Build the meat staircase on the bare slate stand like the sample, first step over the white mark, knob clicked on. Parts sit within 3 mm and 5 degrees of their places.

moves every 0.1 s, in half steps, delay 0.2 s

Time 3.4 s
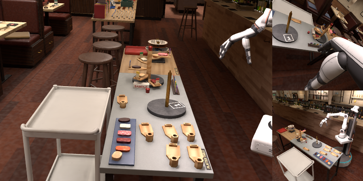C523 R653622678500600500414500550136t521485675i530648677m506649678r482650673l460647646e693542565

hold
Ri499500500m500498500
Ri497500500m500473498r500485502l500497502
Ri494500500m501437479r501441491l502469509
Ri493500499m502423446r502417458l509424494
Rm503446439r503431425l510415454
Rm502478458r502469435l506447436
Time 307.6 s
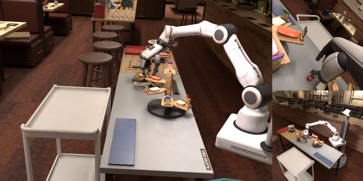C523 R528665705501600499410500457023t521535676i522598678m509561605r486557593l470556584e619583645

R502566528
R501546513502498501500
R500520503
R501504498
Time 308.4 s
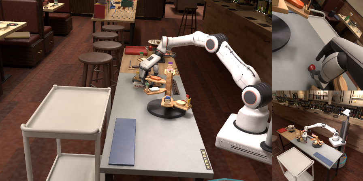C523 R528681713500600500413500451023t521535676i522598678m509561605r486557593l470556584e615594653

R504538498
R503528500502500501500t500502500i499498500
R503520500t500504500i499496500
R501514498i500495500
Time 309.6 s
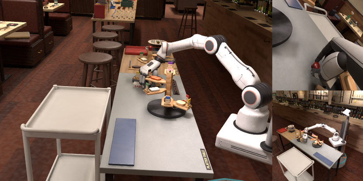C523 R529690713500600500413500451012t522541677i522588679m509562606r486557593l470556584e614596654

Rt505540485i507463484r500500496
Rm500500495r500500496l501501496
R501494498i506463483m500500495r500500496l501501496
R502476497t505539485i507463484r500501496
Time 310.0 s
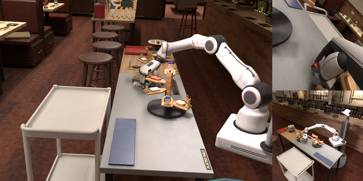C523 R529690713500600500413500451008t521543676i522586677m509561601r486557589l470556581e614596654

R503452495m500500496r500501496l500501497
R506426487m500500496r500501496l500501497
R508408474500502500500
R509402462m500500496r499501497l500501497
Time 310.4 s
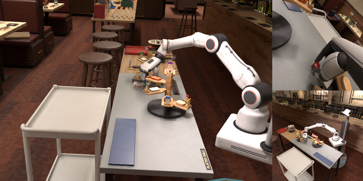C523 R529683712500600500413500451008t522544676i522586678m509561595r486558584l470557576e615594653

R512406455498502499500
R514408449498504499500m500501497r499502498l500501498
R515412447
R515412440498504499500m500502498r500502499
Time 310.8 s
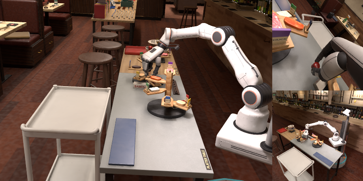C523 R531663704499600501412500452008t522544676i522586678m510562591r486558581l469559573e620582645

R516418438498504499500
R518422432498504499500
R523428428
R529432423498504499500
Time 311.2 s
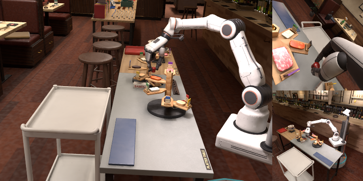C523 R535644691499600501411499455010t522544676i522586678m510564589r486560580l469559572e627570632

R533438421
R537448419498502499500
R542454415497504498500
R546464417
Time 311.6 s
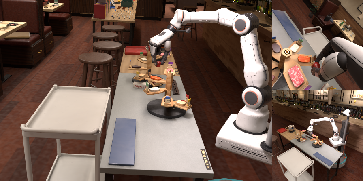C523 R542629672499600501409499458010t522544676i522586678m510564589r486560580l469559572e640559614

R544474426498502499500
R535488444
R524498463
R511502484
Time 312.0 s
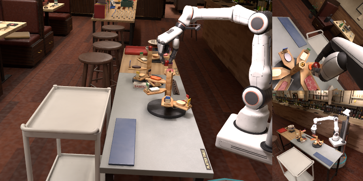C523 R550624657499600501408499460010t522544676i522586678m510564589r486560580l469559572e650555602

hold
R502500501
hold
hold
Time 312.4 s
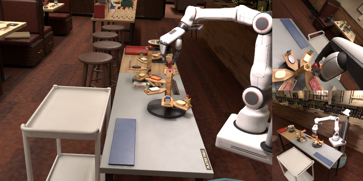C523 R552624654500600500409500460010t522544676i522586678m510564589r486560580l469559572e653555599

hold
R508500486
R513502475
R513506475
R509512484
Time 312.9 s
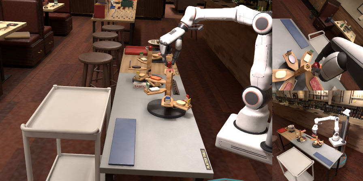C523 R553624653500600500409500460010t522544676i522586678m510564589r486560580l469559572e654555598

R506514492
R503512500
R502514501
R502514501
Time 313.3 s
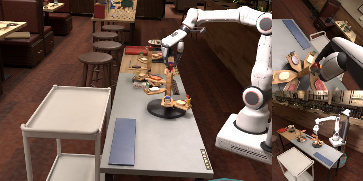C523 R555627649500600500409500460010t522544676i522586678m510564589r486560580l469559572e656554595

R501506498
R501500498
hold
hold
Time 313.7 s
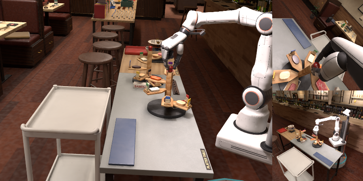C523 R555629649500600500409500460010t522544676i522586678m510564589r486560580l469559572e656554595

R502504501
R502510501
R502512501
R501512498
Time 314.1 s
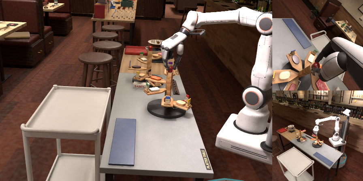C523 R555630649500600500409500459010t522544676i522586678m510564589r486560580l469559572e656554596

R501516498
R503520500
R502520501
hold
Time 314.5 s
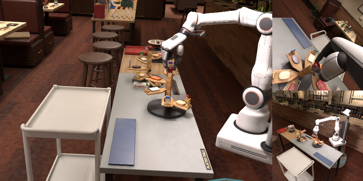C523 R555631649499600500409499460010t522544676i522586678m510564589r486560580l469559572e656554595

hold
R501512498
R503506500
R503500500
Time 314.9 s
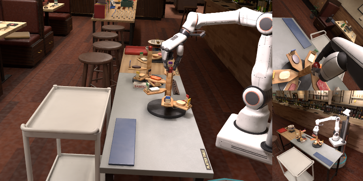C523 R555631649499600500409499460009t522544676i522586678m510564589r486560580l469559572e656554595

R503496500
R503496500
hold
hold
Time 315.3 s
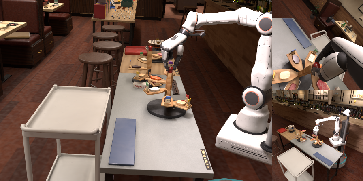C523 R555631649500600500409500459009t521544676i522586678m510564589r486560580l469559572e656554595

Rt502520494i503480493
R501498498t500499500i500499500
Ri500501500
Rt500499500i500502500
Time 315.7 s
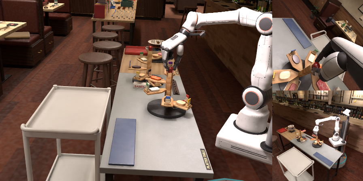C523 R555631649500600500409500459010t521543676i522587678m510564589r486560580l469559572e656554595

Rt500499500
Rt501498500i500502500
Rt501492500i500509500m500499506r500499502l501498504
Rt500492500i499509500r500497509l500498505
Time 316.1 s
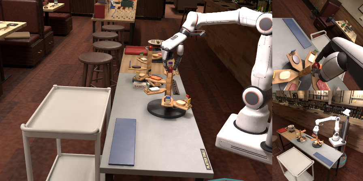C523 R555630649500600500409500460014t521541676i522589678m510564589r486560580l469559572e656554595

Rt499495500m499499511l501497505
Rt500499500m499500509r500499504l501499506
Ri500501500m499500503r500500503l500500505
Rm500500503r500500503l500500504
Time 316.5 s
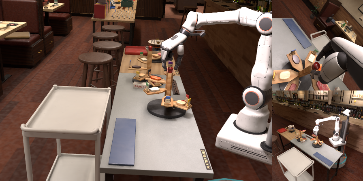C523 R555630649500600500409500460025t521533676i521599678m509562598r486557588l469556578e656554595

Rm500500503
Rr500500503l501500502
Rm500500503r500500503l501500502
hold
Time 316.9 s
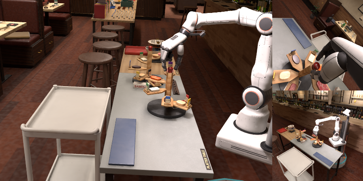C523 R555630649500600500409500460026t522534676i521600678m509562603r486557591l469556583e656554595

Rm500500502
hold
hold
hold
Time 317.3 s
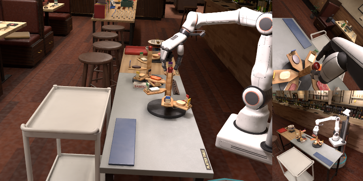C523 R555631649500600500409500460025t522534676i521600678m509562605r486557594l470556584e656554595

hold
R502478501
R502456501
R503454507
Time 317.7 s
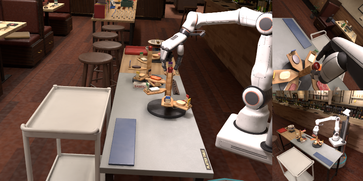C523 R555629649500600500409500460025t522534676i521600678m509562605r486557594l470556584e656554595

R507464517t500497500i500502500
R516470548t500492500i500508500
R524470578t500487500i500513500
R527472594
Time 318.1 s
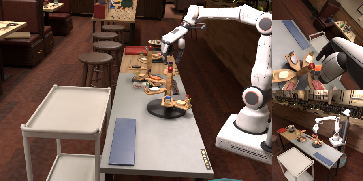C523 R556621652499600500409500459027t522532676i522601678m509562605r486557594l470556584e656554595

R529472601
R528476596
R526480589
R520490565
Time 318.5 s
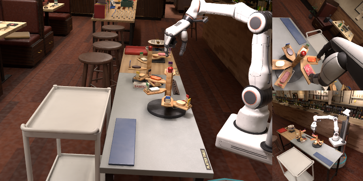C523 R562615672499600500409499460045t522521676i521613678m509562606r486557594l470556584e650556605

R515498542
R506500519
hold
hold
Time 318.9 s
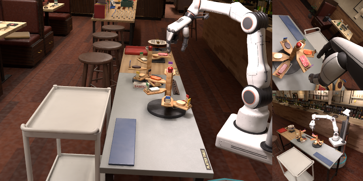C523 R565613685499600499409499460045t522520676i521613678m509562606r486557594l470556584e646558615

hold
hold
hold
hold
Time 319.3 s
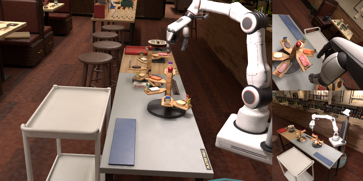C523 R565613685500600500409500460045t522520676i521613678m509562606r486557594l470556584e646558615

hold
hold
hold
hold
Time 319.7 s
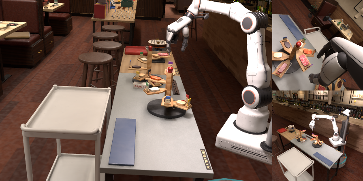C523 R565613685500600500409500460045t522520676i521613678m509562606r486557594l470556584e646558615

hold
hold
hold
hold
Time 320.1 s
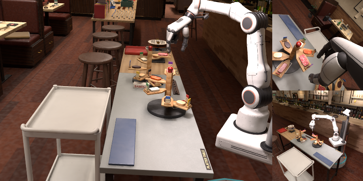C523 R565613685500600500409500460045t522520676i521613678m509562606r486557594l470556584e646558615

done
